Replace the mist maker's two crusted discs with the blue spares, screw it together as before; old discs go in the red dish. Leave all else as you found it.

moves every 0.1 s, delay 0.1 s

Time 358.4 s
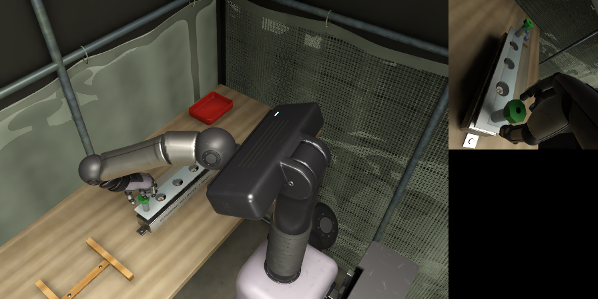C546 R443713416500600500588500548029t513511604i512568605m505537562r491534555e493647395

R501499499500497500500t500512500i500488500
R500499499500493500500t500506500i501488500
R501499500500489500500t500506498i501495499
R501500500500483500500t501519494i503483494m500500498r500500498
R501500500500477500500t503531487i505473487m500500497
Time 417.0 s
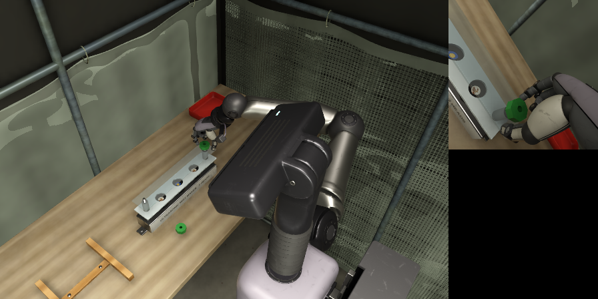C546 R483712465501600499416502555027t513512604i513567606m505537562r492533555e575669434

R499497501501570501500r500500501e458461499
R498498500501570501500
R499499500501570501500
R499499499501569500500
R499499499501569500500
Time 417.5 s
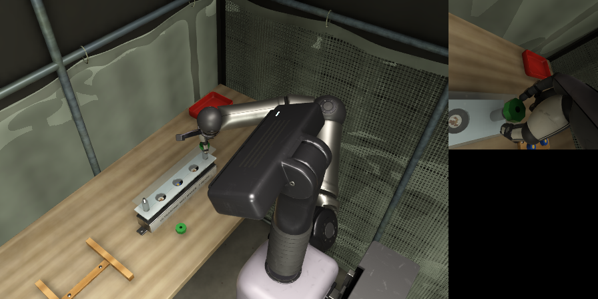C546 R483712465500600499499501600027t513512604i513567606m505537562r492533556e559655434

R499498498501569500500
R499499498501569500500
R500499498500568499500e443496487
R500500498500568499500e442495481
R499499498500568499500e443497477
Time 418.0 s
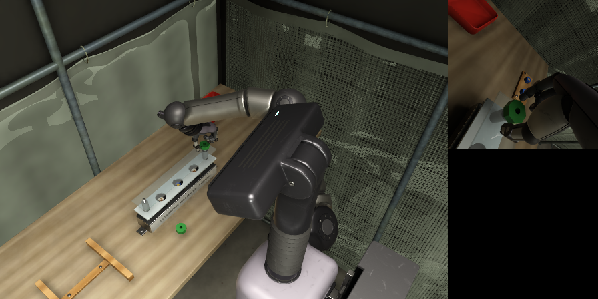C546 R483712465500600499583501556027t513512604i513567606m505537562r492533556e534649430

R498497498501558500500e453501480
R497497499501538501500
hold
hold
hold
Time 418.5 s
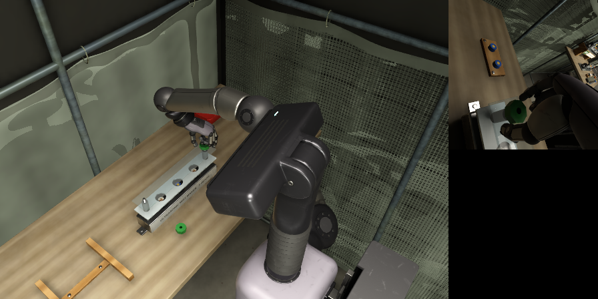C546 R483712466500600500599500489027t513512604i513567606m505537562r492533556e517649424

hold
R500499498500499500500t500503500i500496500
R500499498500494500500t500512500i500488500e498494493
R500499498501476500500i500488500
R500498498501456500500t500511500i501486500
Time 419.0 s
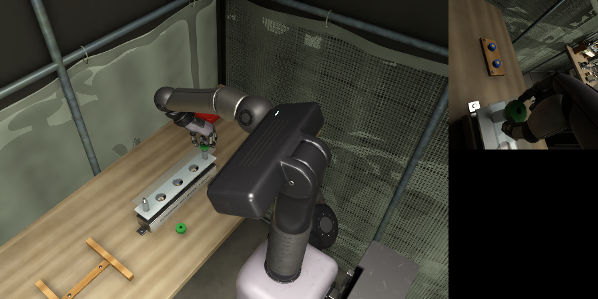C546 R483712466500600500600500491018t513518605i513560606m505537562r492533556e517649424

R501498498501441500500t500501500i501495499
R501499499500434500500t500507498i502488497m500500499r500501498e535471488
R501499499500432500500t500514496i502483494m500500497r500500497e546477496
R500499498500431500500t500519494i502483494e554484502
R499498498501431500500t500521494i502482494m500500497r500500498
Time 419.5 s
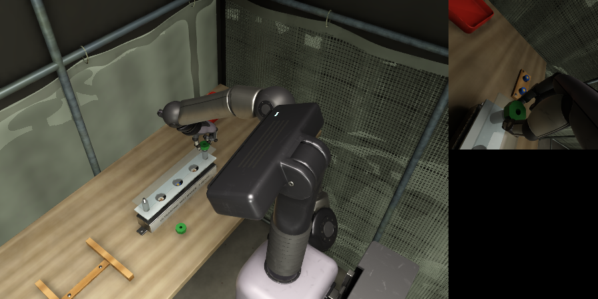C546 R483712466499600500573501568016t514518605i512556606m505537560r492534554e526638418

R500498497501431500500m500500497r500500498e563497508
R500498497501432500500t500519495i503482494r500500498
R500498497500432500500m500500497r500500498e569518515
R501498498500432500500
R501498498501431500500t499519495m500500498r500500498
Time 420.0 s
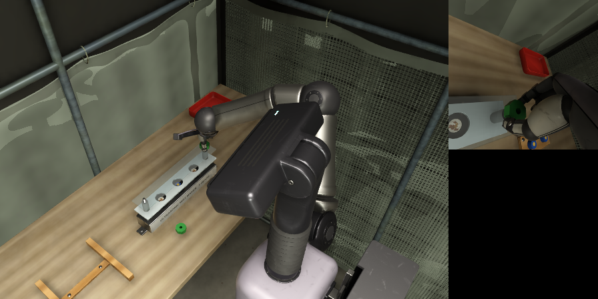C546 R483712466500600499485501599015t514520605i512557606m505537556r492534551e551637421

R501498498501432501500m500500498r500501498e559556525
R500498498501433501500e550575531
R500499499500435501500e534583532
R501499500500435501500t500517495i504479493m500501499r500501498e515572526
R502499501500434501500
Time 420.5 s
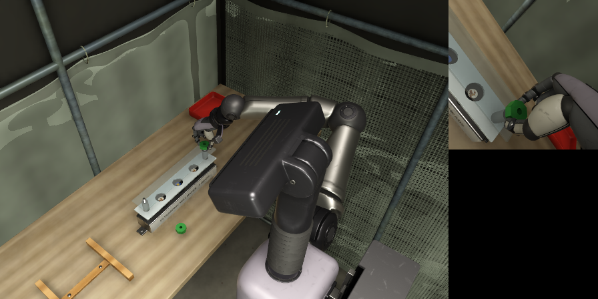C546 R483712465501600499410501545014t512521605i512557606m505537554r492535549e574660431

R502499500501432501500
R502498500501431501500
R501498500500431501500
R501498500500430501500
R500498499500430501500
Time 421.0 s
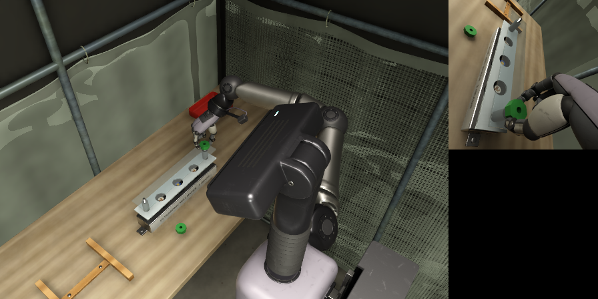C546 R483712465501600500412501453014t512522604i514558606m505538553r492535547e566669438

R500498499500430501500
R500498499500432500500t502516495r500501500
R500498499500448500500
R500498499500469499500
R500498499500487499500
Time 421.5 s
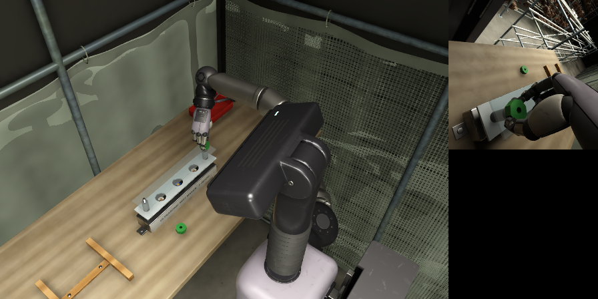C546 R483712465499600500481500402015t512521604i514558606m505538553r492536547e541667440

hold
hold
hold
R500498499501501500500t501510498i500487497
R500498499501506500500t500502500i500498500
R501498499500524500500t500499500i500501500
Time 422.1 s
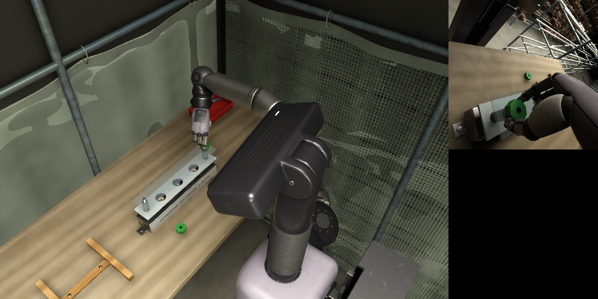C546 R483712465499600500487500401015t512521604i514558606m505538553r492536547e537667440

R500499499500544500500t500498500i501502500e544501502
R501499499500559500500t501497500i501503500
R501499499500566500500t500494500i500506500m500500501r500499501
R500499498499568501500t500493500i499507499m500499504r500499504
R499499498499569501500i498506499m500498506r500499504
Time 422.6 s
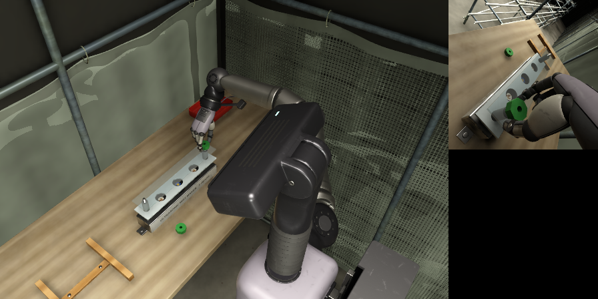C546 R484712466501600501435501424021t512517605i515563606m505538553r492536547e554667440

R498499498499569501500i499502499m500499506r500499505e551511488
R498498497499568502500i499499500m500500505r500499504
R498498497500567502500r500499504
R498498497500566502500m500500502e517502493
R498498498500567501500e505502499
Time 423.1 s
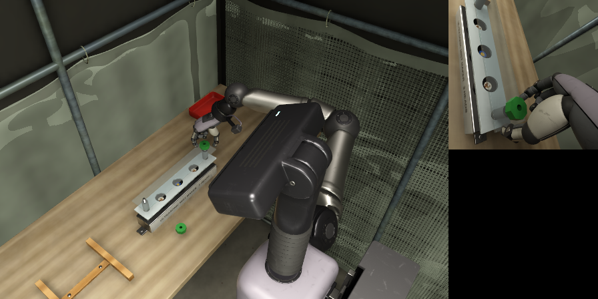C546 R484712465501600500401501511028t512512605i513567605m505537561r492534554e574670435

R498498500500568502500e492495502
R498498501501569501500
R498498501501570501500e464464500
R499498500501570501500
R499498500502570501500
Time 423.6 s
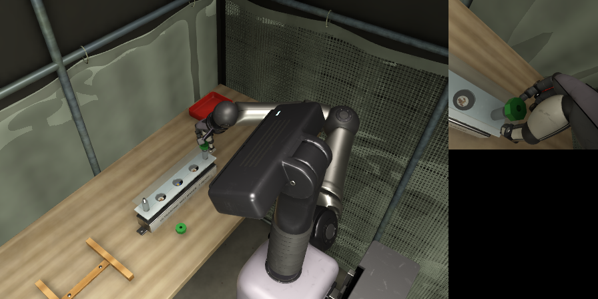C546 R483712465501600499451502587027t512512605i512567606m505537562r492534555e570664435

R499499500502569501500
R499499500501569500500
R499499499501569500500
R499499498501569500500
R499499498501569500500
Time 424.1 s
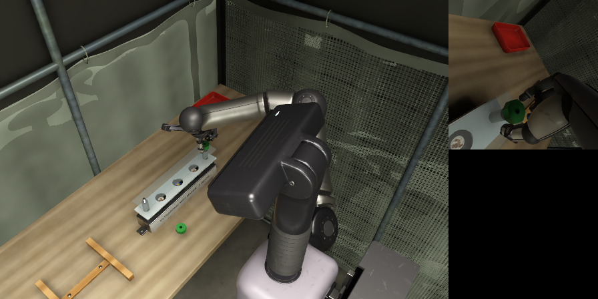C546 R483712466500600499546501589027t512512605i512567606m505537562r492534555e546650432

R500499498500568499500e443495484
R500499498500568499500e442495479
R499498498500566500500e445498477
R497497498501549501500
hold
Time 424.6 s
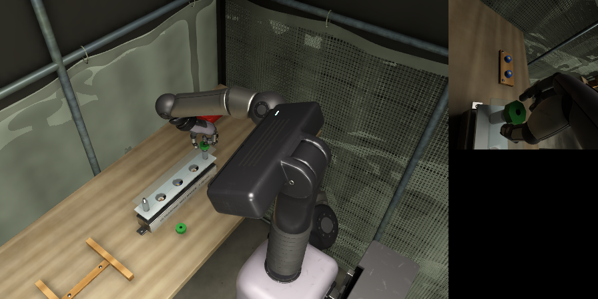C546 R484712465501600499599499512027t512512605i512567606m505537562r492534555e522648426

hold
R501498499500503500500
hold
hold
hold
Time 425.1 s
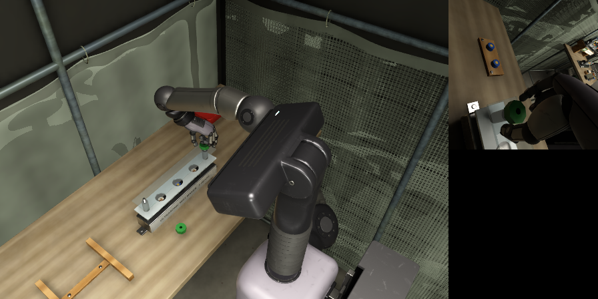C546 R483712465500600500599500487027t512512605i512567606m505537562r492534555e517649424

R500500498500498500500t500508500i500492500e497497496
R500500498500494500500t500512500i500488500e496493492
R500499498501476500500t500512500i500487500
R500499499501456500500t500511500i500492500
R500499499500441500500t500503499i501494498
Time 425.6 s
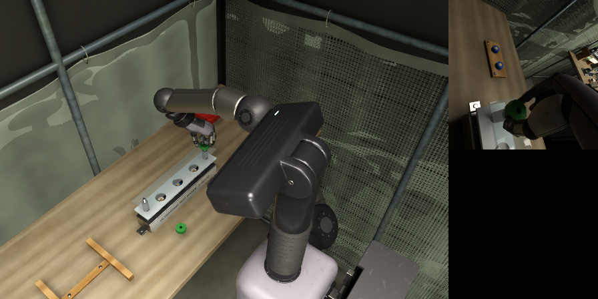C546 R483712465500600500600500501016t512520605i512558606m506537562r492534555e516647422

R501499499500434500500t500509497i502488496m500500498r500500499e535472489
R501499498500432500500t501516495i503482494m500500497r500500497e547478496
R500499498500431500500t501518495e555484502
R500498498500431500500t501520495i503483495m500500497
R500498498501431500500m500500497r500500498e563498508
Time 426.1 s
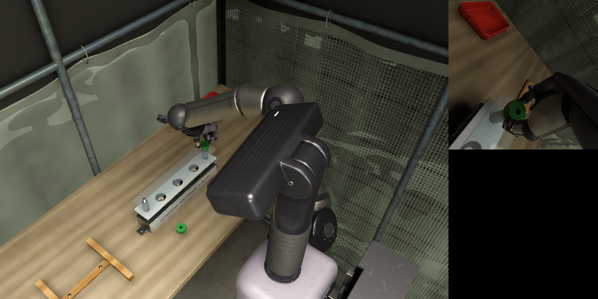C546 R483712466500600500559500581015t513519605i512556605m506537559r492534552e531637418

R500498498501432500500t500519495r500500498
R500499498501432500500m500500497r500500498e569518515
R500499498500432500500
R500499498500432501500m500500498r500500498
R500498498500432501500e558556524
